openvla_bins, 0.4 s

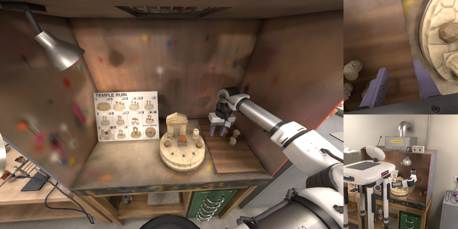R 236 99 606, 0 81 59, -100 3 -5, 42. Base. Head -2 36. Camera 1433, 0 -80 -59

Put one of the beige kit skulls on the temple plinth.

196 138 148 128 127 129 97 128 128 128 128 128
